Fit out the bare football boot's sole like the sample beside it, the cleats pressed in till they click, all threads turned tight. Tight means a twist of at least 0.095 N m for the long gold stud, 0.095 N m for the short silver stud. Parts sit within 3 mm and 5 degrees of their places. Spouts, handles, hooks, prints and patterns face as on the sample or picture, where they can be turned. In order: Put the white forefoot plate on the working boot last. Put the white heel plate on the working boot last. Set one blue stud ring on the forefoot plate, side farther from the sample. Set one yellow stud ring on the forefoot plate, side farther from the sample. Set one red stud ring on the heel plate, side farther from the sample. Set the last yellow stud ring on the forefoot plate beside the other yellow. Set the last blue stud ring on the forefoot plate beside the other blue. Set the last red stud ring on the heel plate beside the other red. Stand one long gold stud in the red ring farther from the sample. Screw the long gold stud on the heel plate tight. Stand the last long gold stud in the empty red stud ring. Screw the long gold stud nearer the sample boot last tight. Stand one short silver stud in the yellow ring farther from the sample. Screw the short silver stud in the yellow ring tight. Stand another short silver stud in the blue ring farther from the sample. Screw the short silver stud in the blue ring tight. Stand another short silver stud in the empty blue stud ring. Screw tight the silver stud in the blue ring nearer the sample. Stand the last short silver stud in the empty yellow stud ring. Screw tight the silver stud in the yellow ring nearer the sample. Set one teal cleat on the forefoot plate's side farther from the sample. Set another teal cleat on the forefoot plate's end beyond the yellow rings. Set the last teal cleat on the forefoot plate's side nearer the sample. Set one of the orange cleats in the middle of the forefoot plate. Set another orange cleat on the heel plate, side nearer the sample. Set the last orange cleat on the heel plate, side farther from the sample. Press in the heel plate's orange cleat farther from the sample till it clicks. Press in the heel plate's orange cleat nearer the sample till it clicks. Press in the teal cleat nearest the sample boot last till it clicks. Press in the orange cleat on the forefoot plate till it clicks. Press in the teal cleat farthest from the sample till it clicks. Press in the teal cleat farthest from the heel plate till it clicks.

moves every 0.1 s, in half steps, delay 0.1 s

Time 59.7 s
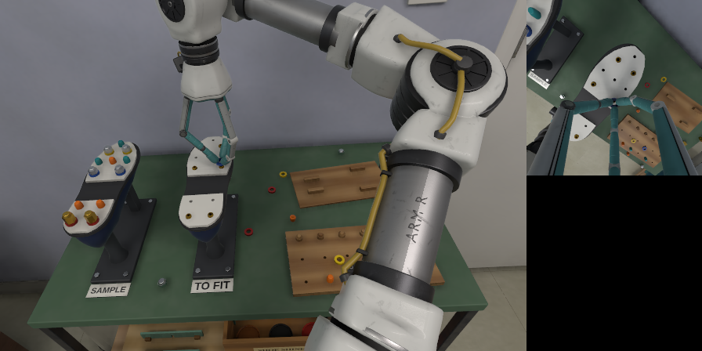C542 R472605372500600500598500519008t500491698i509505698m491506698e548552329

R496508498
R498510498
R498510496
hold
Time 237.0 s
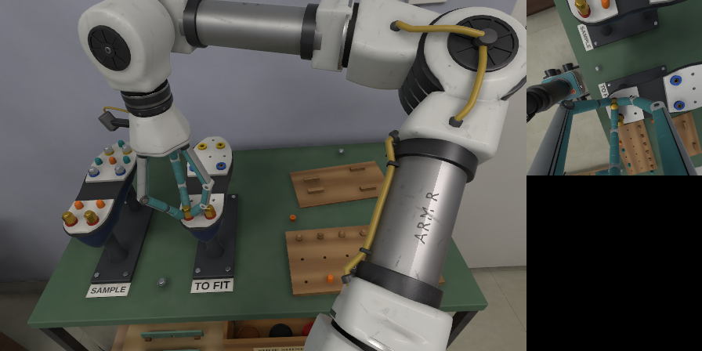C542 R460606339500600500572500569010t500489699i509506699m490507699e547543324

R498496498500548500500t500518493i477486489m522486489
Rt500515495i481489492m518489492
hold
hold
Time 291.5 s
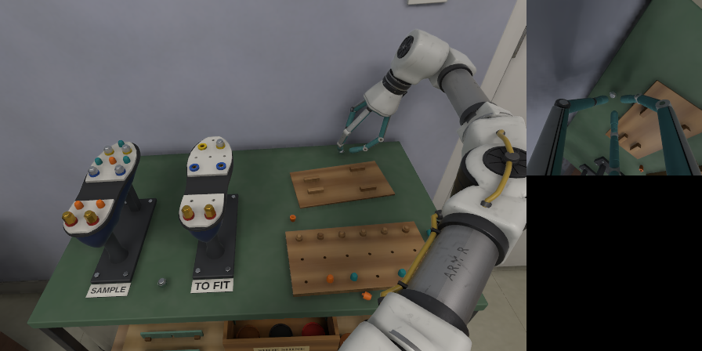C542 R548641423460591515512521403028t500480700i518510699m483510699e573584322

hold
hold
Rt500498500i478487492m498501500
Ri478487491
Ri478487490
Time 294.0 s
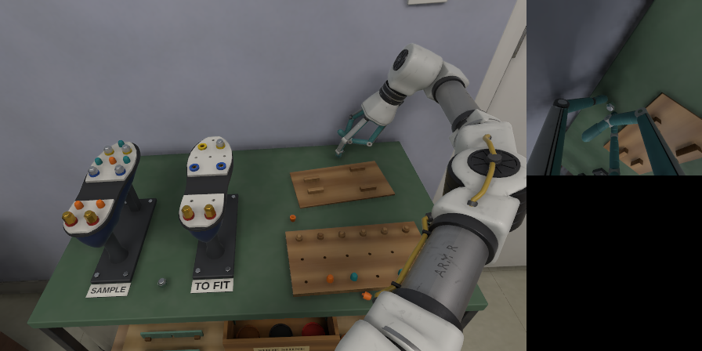C542 R549649426461591515511521403047t500478700i461478641m481511699e571587324

Ri500500497
Rt500502501i500500497m503498501
Rt500504500i500500497m505497499
Rt500504500i500500497m506497499
Rt500505500i500500497m506496499
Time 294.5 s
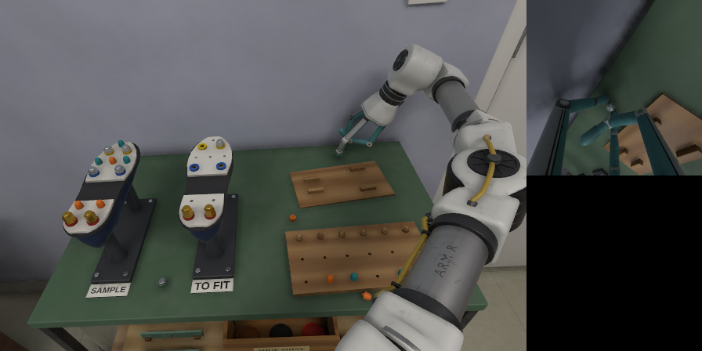C542 R549649426461591515511521403042t500481700i461478636m485509699e571587324

Rt500505500i500500497m505497499
Rt500505499i500500497m505497499
Rt500507498i500500497m505496498
Ri500500497m505495499
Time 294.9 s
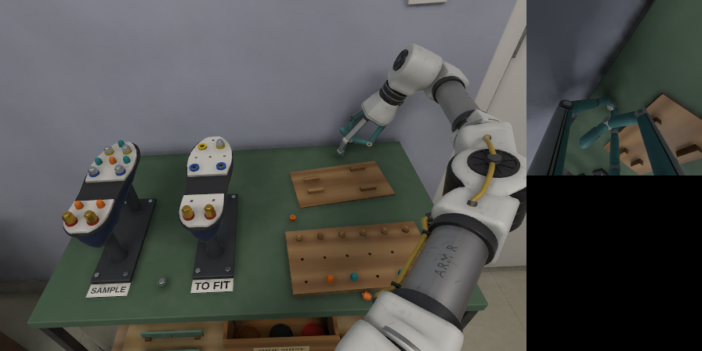C542 R549649426461591515511521403036t500485700i461478632m489508699e571587324

Rt500505499i500500497m504495499
Ri500500497
Ri500500497m504494498
Ri500500497
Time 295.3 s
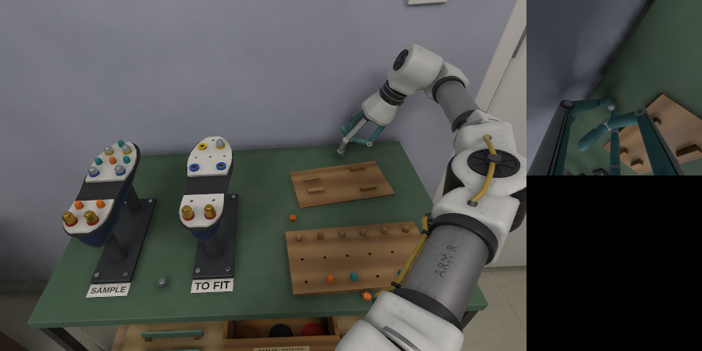C542 R549648426461591515511521403036t500486700i461478628m489508699e571587324

hold
hold
R490476492
R479454483
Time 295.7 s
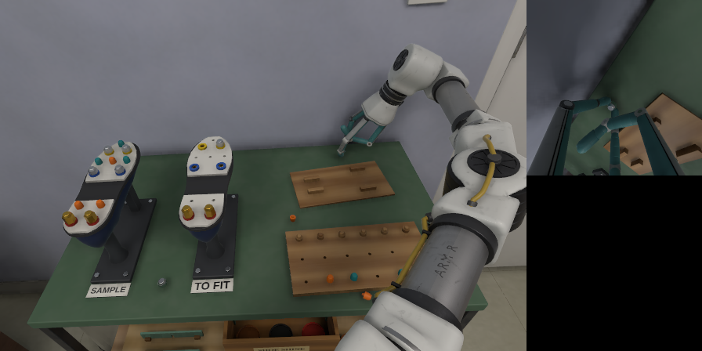C542 R549649426461591515511521403035t500486700i461478626m489508699e571587324

R451430464
R426422443
R404422429
R393426418
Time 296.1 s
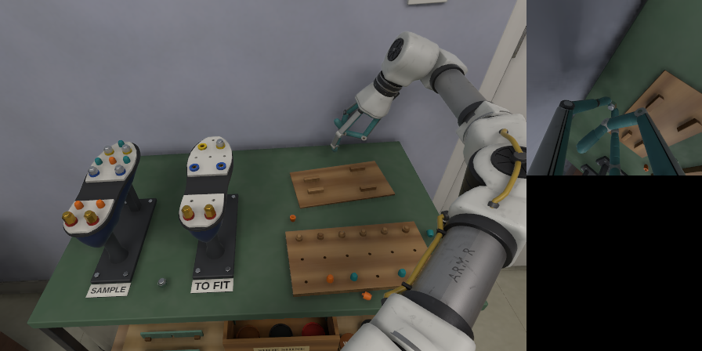C542 R541639421461591516511521403035t500486700i461478626m489508699e574582320

R389430416
R387432414
R385434414e513470476
R385432414
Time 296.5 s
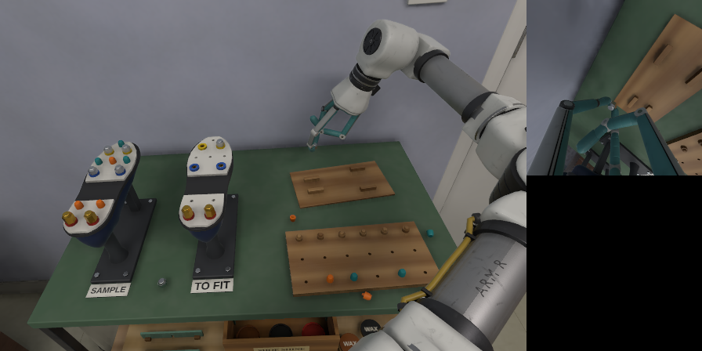C542 R524628408461591516510522403035t500486700i461478626m489508699e580577313

R385432414
R385432416
R387434416
R385434416
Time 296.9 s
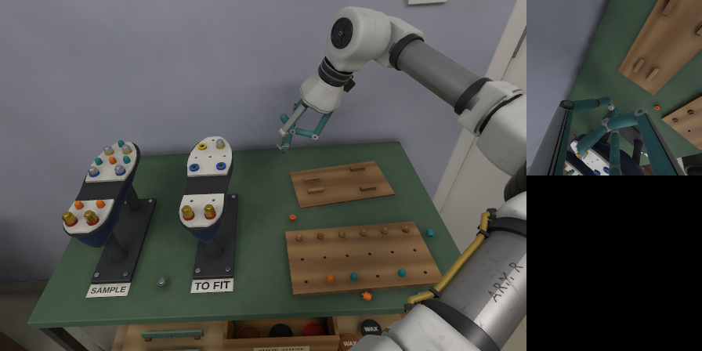C542 R506618395461591516510522403035t500486700i461478626m489508699e581572310

R385434414500498500500e482460507
R385434414e478458509
R387438416e474456511
R395448420e470458513
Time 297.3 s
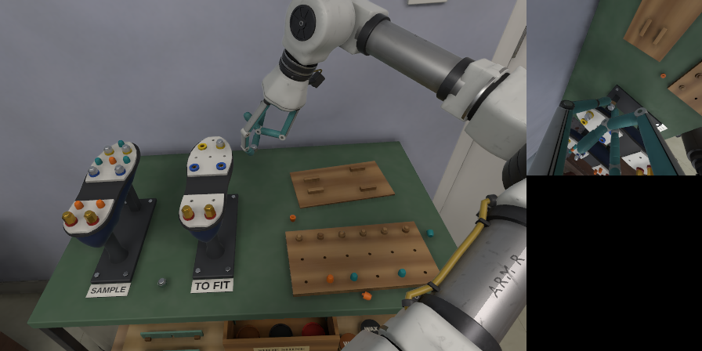C542 R488608382461591516511522403035t500486700i461478626m489508699e578565310

R414474437
R440500454
R465510473
hold
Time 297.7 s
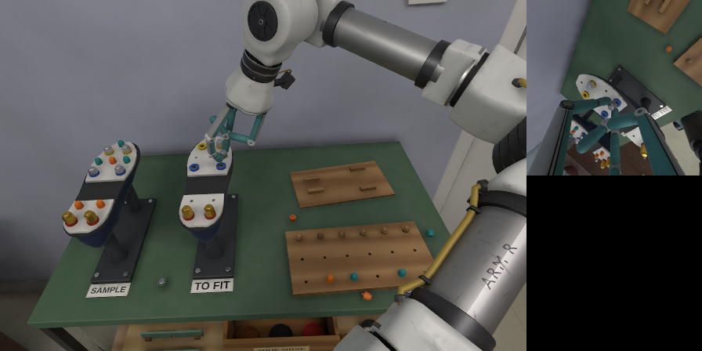C542 R475604372462591516511522403035t500486700i461478626m489508699e574559312

R494502494498498502500
hold
hold
R498498498500500500500
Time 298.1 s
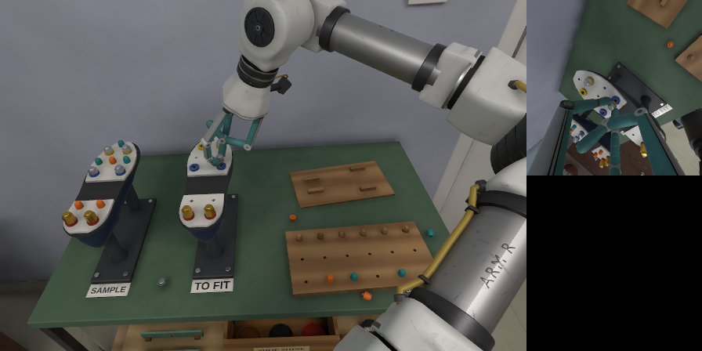C542 R473605371461591515512521403035t500486700i461478626m489508699e574560313

R498500498
R498504498
R498506498
R498508498
R498508498
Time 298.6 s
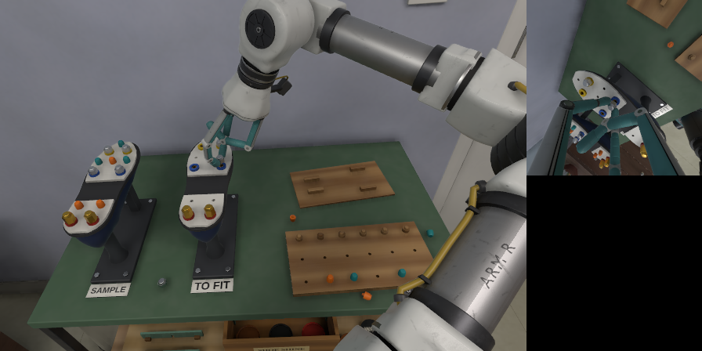C542 R474606371461591515512521403035t500486700i461478626m489508699e574560313

R498510498
R498508498
hold
hold
